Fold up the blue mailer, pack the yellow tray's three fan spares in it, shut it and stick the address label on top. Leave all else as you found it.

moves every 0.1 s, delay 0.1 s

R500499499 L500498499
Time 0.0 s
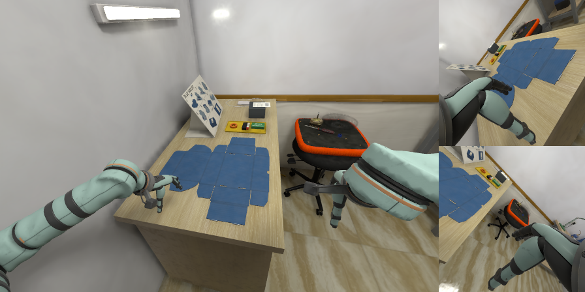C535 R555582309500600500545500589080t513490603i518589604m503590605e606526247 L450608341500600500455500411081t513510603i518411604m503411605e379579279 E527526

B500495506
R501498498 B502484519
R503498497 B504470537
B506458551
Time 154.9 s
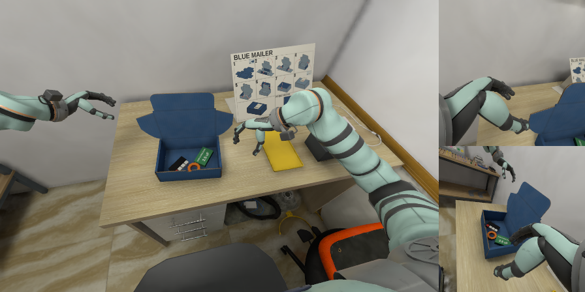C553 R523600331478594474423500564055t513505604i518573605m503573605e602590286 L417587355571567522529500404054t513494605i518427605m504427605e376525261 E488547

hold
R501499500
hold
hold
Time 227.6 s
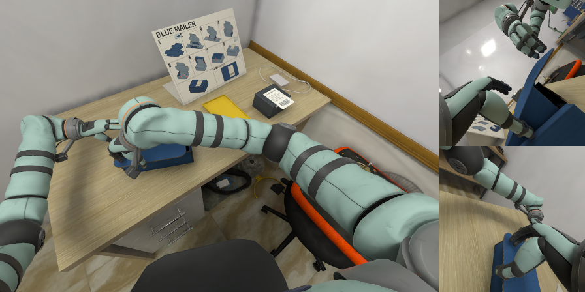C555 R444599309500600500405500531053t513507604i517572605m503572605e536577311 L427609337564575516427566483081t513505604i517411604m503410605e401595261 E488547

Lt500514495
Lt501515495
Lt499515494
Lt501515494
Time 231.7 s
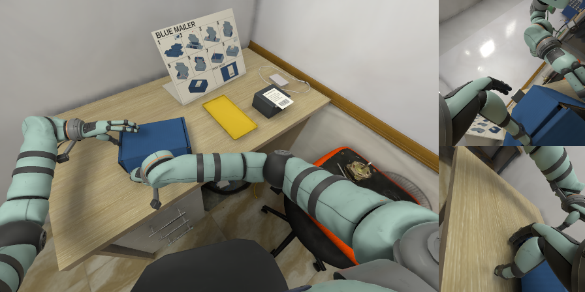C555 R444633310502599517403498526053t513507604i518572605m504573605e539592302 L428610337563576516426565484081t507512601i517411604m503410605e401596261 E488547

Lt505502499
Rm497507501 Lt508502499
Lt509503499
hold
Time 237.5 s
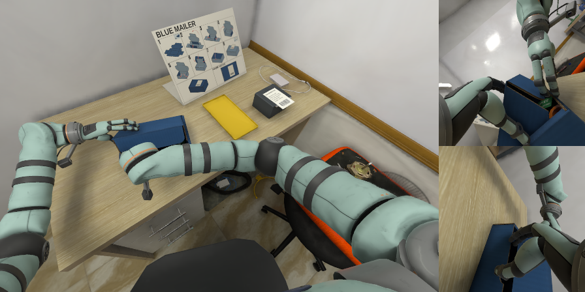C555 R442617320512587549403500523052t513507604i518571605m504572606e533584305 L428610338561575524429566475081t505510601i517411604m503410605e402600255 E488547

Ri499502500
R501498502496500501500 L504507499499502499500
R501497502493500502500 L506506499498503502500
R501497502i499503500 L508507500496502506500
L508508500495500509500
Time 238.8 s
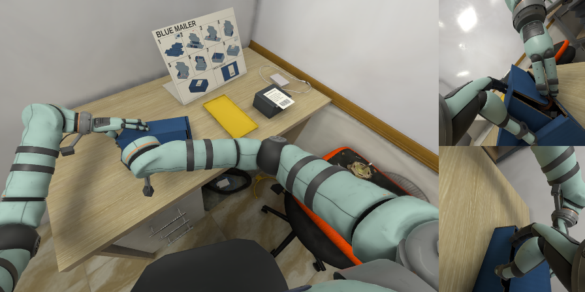C555 R444618320511591541403501523052t513507604i517573605m503570605e535583306 L432612339533593512412536469081t515513602i516402600m502405604e400595259 E488547

R502487490497500503500 L504514499493501518500i504520507m502509503
R507484489493501504500i500501500m498507499 L504517498493501519500i504522507m502511502
R522483500485504507500i500499500 L503520497493501520500i503525508m502513503
R538483515478509509500i500498500m497506498 L502523497492501521500m503514503
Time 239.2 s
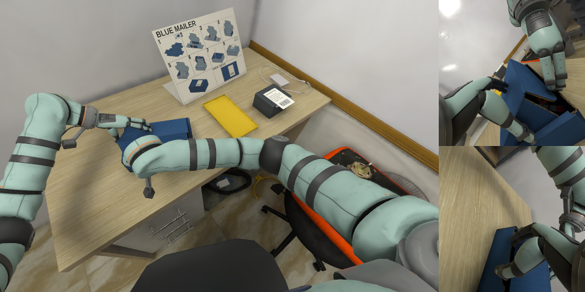C555 R447617315510595530403503524054t513507604i517574605m506573606e540584307 L433612339518598507407519468081t513510603i518399599m502403603e398591262 E488547

R551484529477512510500m493501498 L500524497492501520500m504519504
R556490529476512511500m498497499 L501509501495501514500m501505501
R559492527478511513500m501496500 L500506499497501510500
R560492527482510514500m502496501
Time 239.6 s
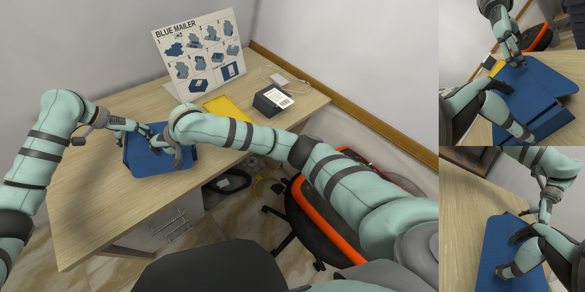C555 R468612325497600495408500539055t513506604i517573605m502575604e565585307 L432616338500600500405500468081t513510603i521419606m505413605e398589264 E488547

R562493528486509514500 Li499507501m499501501
R563494529489509515500e557504475 Li498507501m499501501
R565494529494509516500e551506469
R566495529499508517500e546506465 Lm498500502
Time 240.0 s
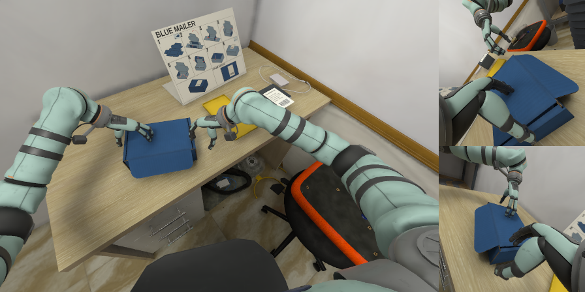C555 R494609337473594478416488552053t513506604i517573605m504572605e590587297 L432616339499600500405499468081t513511603i520418606m504413605e398589265 E488547

R566495529503508517500e538507463 Li497507501
R565495529507509517500e528510463 Lm499499502
R565496529510509516500e519513465
R565496528513510514500e510516469 Li498505500m499498501
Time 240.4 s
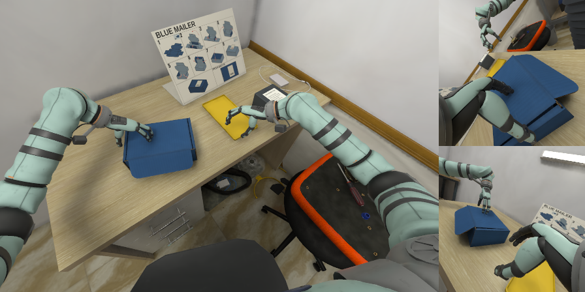C555 R522607350448584489429464561053t513506604i517573605m504572605e603591281 L432616339499600500405499468081t513511603i518420606m504412605e398589265 E488547

R564496527516511512500 Li498504500
R562497526517512510500
R559498526518513508500 Lm498498501
R557498525519514505500 Lm498497501
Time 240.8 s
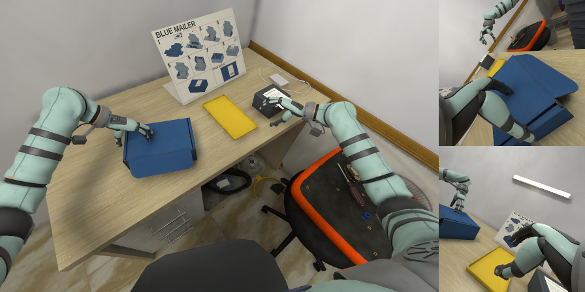C555 R550605363434573518448439559053t513506604i517573605m504572605e603598272 L432616339499600500405499468081t513511603i517421606m504412605e398589265 E488547

R555497523519515502500
R552497522518516500500 Li500504501
R546498520517517498500 Lm498496500
R538498517515516497500
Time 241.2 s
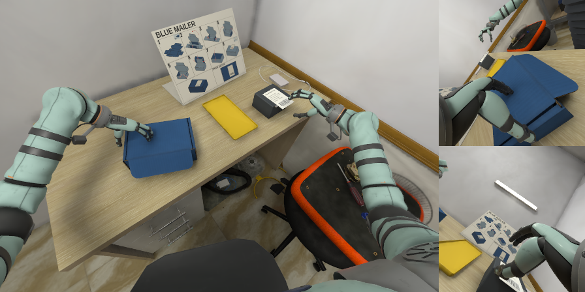C555 R575604374440562551462422550053t513506604i517573605m504572605e598602271 L432616339498600500405499468081t513511603i517421606m504412606e398589265 E488547

R523499511510510497500
R510500505505505499500 Li500503500m498496500
Lm498495500
R499499501
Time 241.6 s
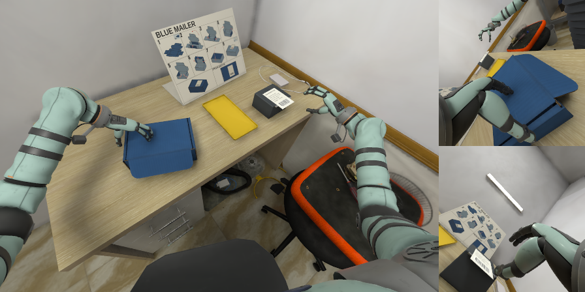C555 R584603378449555566466417544053t513506604i517573605m504572605e596603272 L432616339498600500405499468081t513511603i517420606m504412605e398589265 E488547

Li501503501
Li501504501
Lm498495500
hold
R499499501
R498499501 Lm498496500
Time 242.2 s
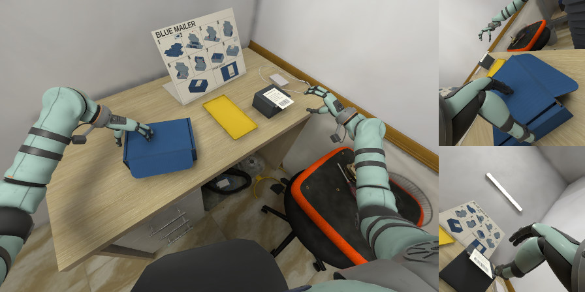C555 R584603378449555566466417544053t513506604i517573605m504572605e596603272 L432616339498600500405499468081t513511603i517420606m503410605e398589265 E488547

Li501503501
R499499501
hold
Lm499498500
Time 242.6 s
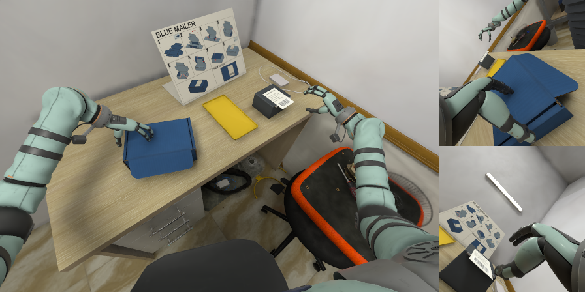C555 R584603378449555566466417544053t513506604i517573605m504572605e596603272 L432616339498600500405498468081t513511603i518420607m502408605e398589265 E488547

Li500502500m500500499
Li500501500m501503500
Lm502503500
Li500500499m501503500
Lm501502500
hold
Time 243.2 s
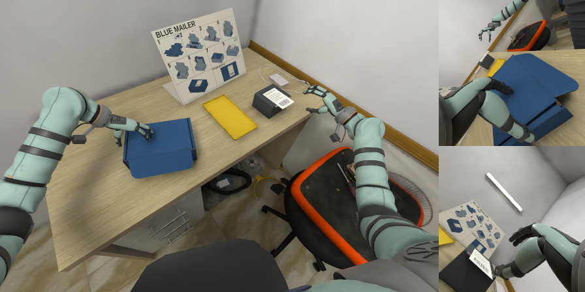C555 R584603378449556566466417544053t513506604i517573605m504572605e596603272 L432616339498600500405498468081t513511603i517420606m503409605e398589265 E488547

Li500502501
Li500503502m501502501
Li500504502
Li500502500
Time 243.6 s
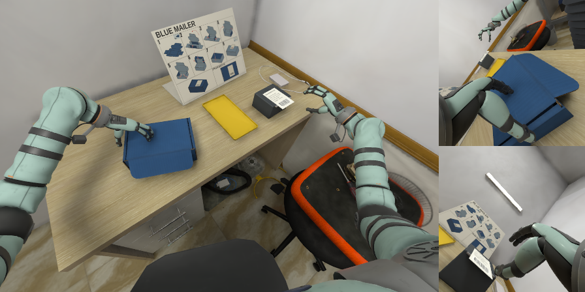C555 R584603378449555566466417544053t513506604i517573605m504572605e596603272 L432616339498600500405498468081t513511603i517420606m504410605e398589265 E488547

hold
Li500501499m500502500
Li500501500
Li500503501
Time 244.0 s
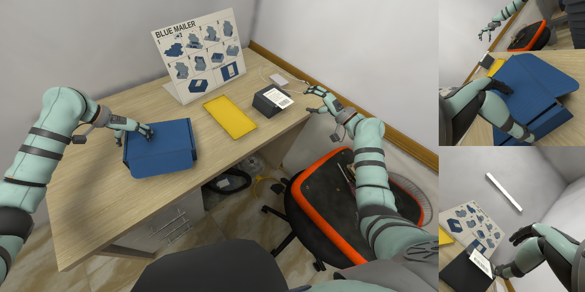C555 R584603378449555566466417544053t513506604i517573605m504572605e596603272 L432616339498600500405498468081t513511603i517420606m504410605e398589265 E488547

Li500504502
hold
Li500502501m500501501
Li500502500m500500501
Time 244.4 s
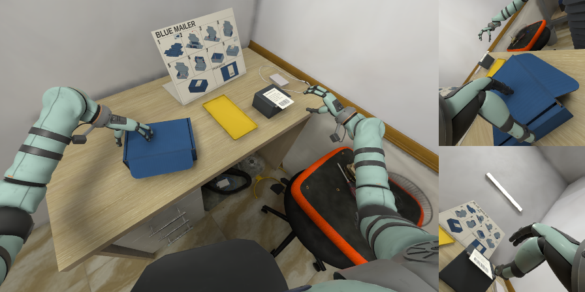C555 R584603378449555566466417544053t513506604i517573605m504572605e596603272 L432616339498600500405498468081t513511603i517421607m504411605e398589265 E488547

Li500501499
Li500500499
Li500499499
Lm499499500
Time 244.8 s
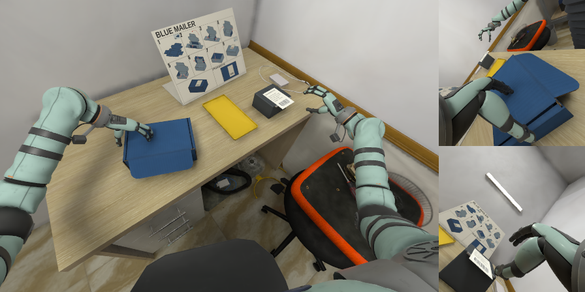C555 R584603378449555566466417544053t513506604i517573605m504572605e596603272 L432616339498600500405498468081t513511603i517420605m504411605e398589265 E488547

Li500500501
Li500501501m499499501
Li500502501
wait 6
Li501501500
hold
hold
hold
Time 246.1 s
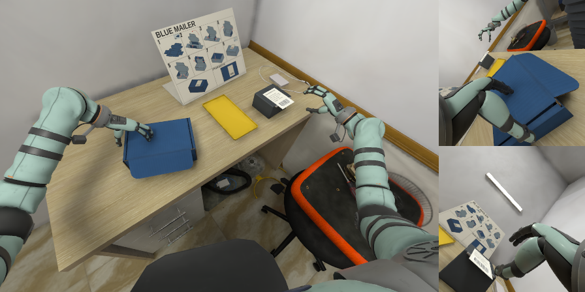C555 R584603378449555566466417544053t513506604i517573605m504572605e596603272 L432616339498600500405498468081t513511603i517420606m504410605e398589265 E488547

hold
Li500501500m499498500
hold
hold
Li500502501
Li500503501
hold
Li500502500
hold
hold
Lm499498501
Li500503501
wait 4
Li501502500m498497500
hold
Li501501500
hold
hold
hold
Li500502501
hold
hold
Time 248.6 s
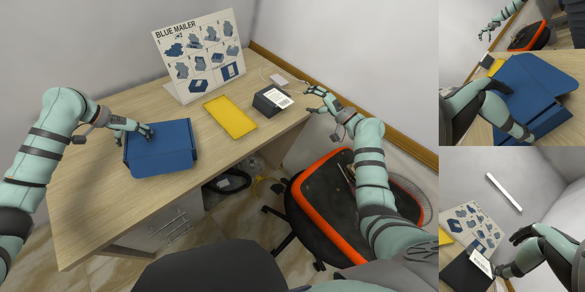C555 R584603378449555566466417544053t513506604i517573605m504572605e596603272 L432616339498600500405498468081t513511603i517420606m503410605e398589265 E488547

Li501502500
hold
Li501501500
hold
hold
hold
Li501501500
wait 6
Li501502501
hold
Lm498497501
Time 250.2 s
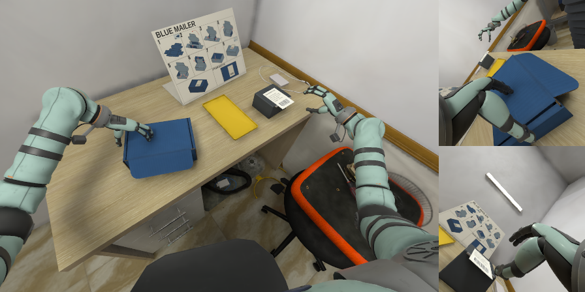C555 R584603378449555566466417544053t513506604i517573605m504572605e596603272 L432616339498600500405498468081t513511603i517419606m503410605e398589265 E488547

Li501502500
hold
Li501501500
Lm499498500
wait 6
Lm499499500
hold
Li500502500
Lm499499501
hold
Li500503501
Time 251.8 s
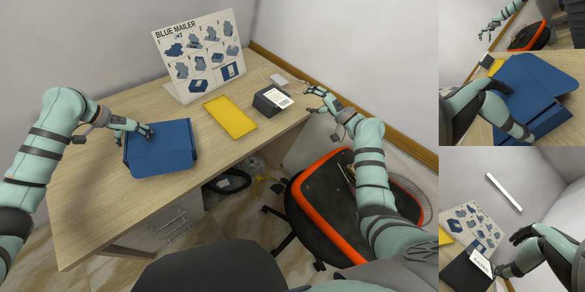C555 R584603378449555566466417544053t513506604i517573605m504572605e596603272 L432616339498600500405498468081t513511603i518420606m503410605e398589265 E488547

Lm499499501
Li500503501
hold
hold
Li500502500
Lm500499500
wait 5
Li500503501
hold
Lm500500501
hold
hold
Li500502500
hold
Li500501500
hold
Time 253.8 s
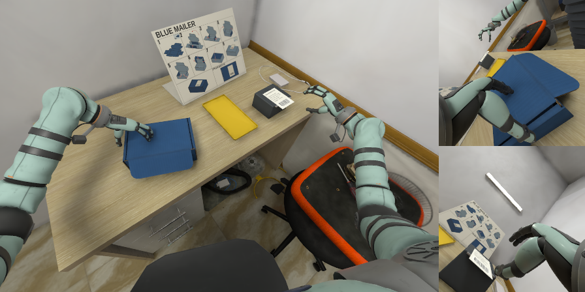C555 R584603378449556566466417544053t513506604i517573605m504572605e596603272 L432616339498600500405498468081t513511603i518420606m503410605e398589265 E488547

hold
hold
hold
Lm501500500
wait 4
Li499502500
hold
hold
Li499503501m501500501
hold
Li499504501
Li499503501
Li499503500
hold
Li499502500
hold
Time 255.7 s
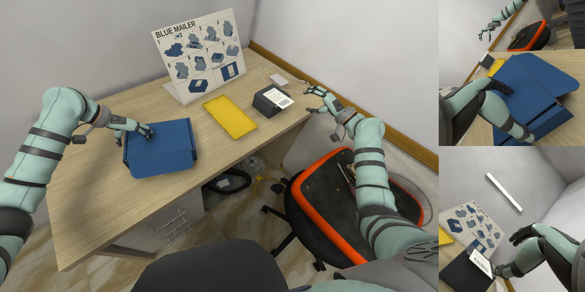C555 R584603378449555566466417544053t513506604i517573605m504572605e596603272 L432616339498600500405498468081t513511603i517420606m504410605e398589265 E488547

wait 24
Lm501501500
hold
hold
hold
Li499502500
hold
hold
Li499503501
Lm501500501
Li499504501
Li499503501
Li499503500
Li499502500
hold
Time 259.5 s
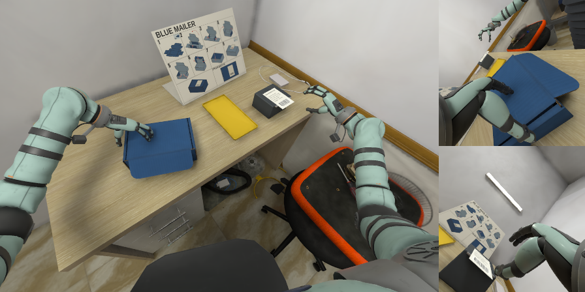C555 R584603378449555566466417544053t513506604i517573605m504572605e596603272 L432616339498600500405498468081t513511603i517420606m504410605e398589265 E488547

hold
hold
hold
Li499501500
hold
hold
Li500502500
hold
hold
hold
Li499503501m500500501
hold
Li499504501m499500501
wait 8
Li500503500
Lm499500500
hold
R499499500499500499500t500499500i500501500m500501500 Li500504501
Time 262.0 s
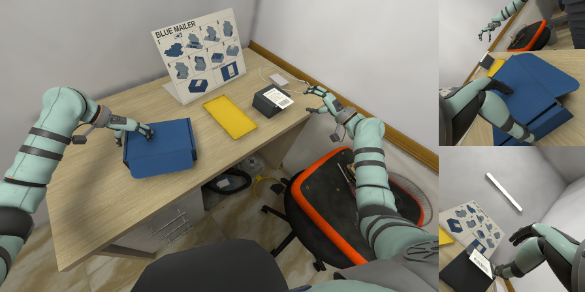C555 R584603378449555566466417544053t513506604i517573605m504572605e596603272 L432616339498600500405498468081t513511603i517420606m504411605e398589265 E488547

R486498496492496496500t500493500i500506500m500507500 L499504499i500505502e504502502
R467497491482491491500t500488500i500512500m500512500 L499499499
R453496487476490488500t500484499i500512500m500516500 L497493499499500501500i500504501
R447493483475491487500i500509499 L494486498501500497500i500502500
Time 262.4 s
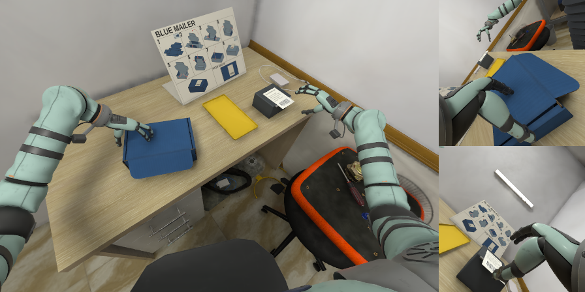C555 R572603374451574546452433557076t513495604i517584606m503584606e604597270 L432615338498600499405497468081t513511603i517423607m503410605e398588264 E488547

R444489479478495488500i500505499 L490480497504501490500i501494498m501500500
R442486477481498490500 L485477496505502483500i501488497
R440484476485501492500 L483478497506503479500i501489497
R439483476490505493500e496484523 L484480498507503477500i500493498
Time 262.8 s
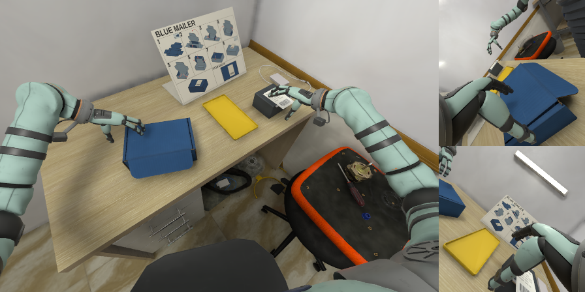C555 R547599364463591520442461571080t513489603i518588604m503590605e613582277 L427606338520598506406521472081t513511603i518414605m504410605e394588262 E488547

R439482474495508494500e484500523 L488484498506502477500
R438481472500510496500e474512523 L494488498506502477500
R438482470505512498500e463523521 L498490499507503477500i500499500
R438485468510513500500e451533517 L499492499507503477500
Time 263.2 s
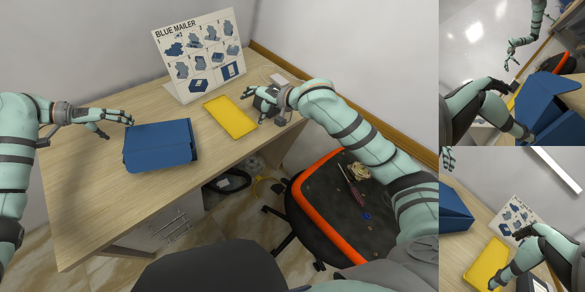C555 R521592352474593524451465580080t513489603i518589604m503590605e602587286 L425600337553583513419555479081t513511603i518411604m504410605e396590260 E488547

R439491467514512503500 L500495499505502484500
R440497465518511505500 L501498499502501493500
R443506464520508507500e448539481
R447515464521503508500e465529475
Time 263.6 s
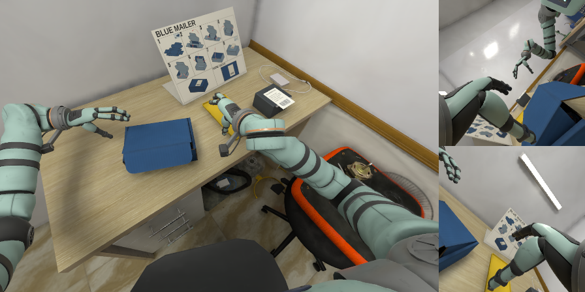C555 R494591338474582551467443575080t513489603i518589604m503590605e578605284 L426599338566574516428568483081t513511603i518411604m504410605e398592260 E488547

R453525466521498509500e483520476
R459533469520493509500e495513480 L501499499
R466540473518488509500e503507486
R471544476515485508500e505503492
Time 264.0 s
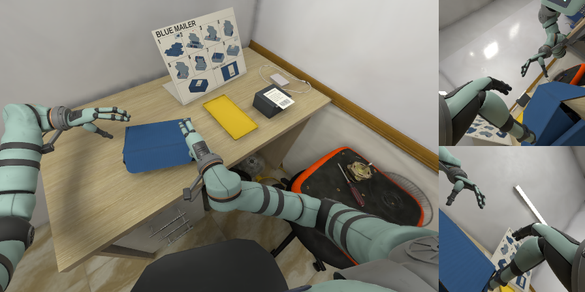C555 R475604325458559569471419552080t513489603i518589604m503590605e573612275 L426599338566574516428568483081t513511603i518411604m504410605e398592261 E488547

R477543479512483507500e503500498
R482541483510483506500e501498504
R489530489506487503500
R496515496502493501500
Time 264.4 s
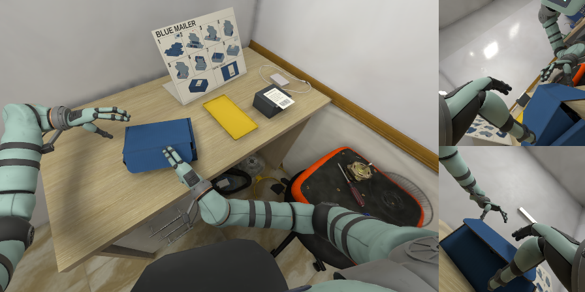C555 R465620317438544565470410532080t513489603i518589604m503590605e573612275 L426599338566574516428567483081t513511603i518411604m504410605e398592261 E488547

hold
R502501501
hold
hold
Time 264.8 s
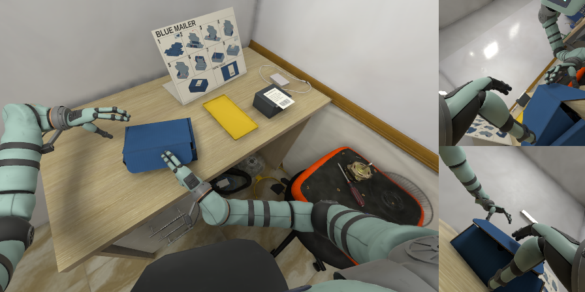C555 R464621317437544564469410532080t513489603i518589604m503590605e573611276 L425599338566574516428567483081t513511603i518411604m504410605e398592261 E488547

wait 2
R501498499
R502498499
R503498499
hold
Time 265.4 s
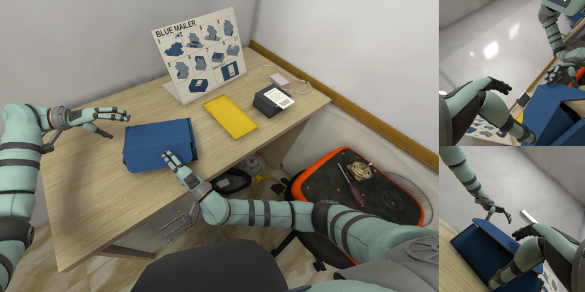C555 R465621317437544564469410532080t513489603i518589604m503590605e573611276 L426599338566574516428567483081t513511603i518411604m504410605e398592261 E488547

hold
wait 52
R494496508
R488493517
R487490519
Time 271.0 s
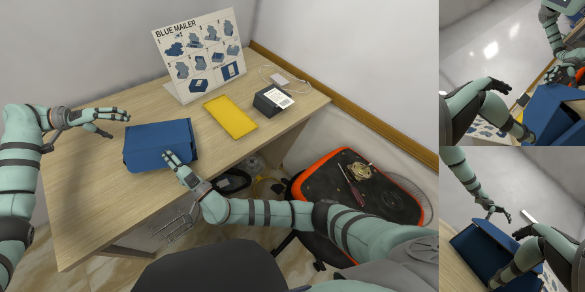C555 R463620320437544564469410532080t513489603i518589604m503590605e570611278 L425599338566574516428567483081t513511603i518411604m504410605e398592261 E488547

R489488517
R492484513
R495482509
R498481506
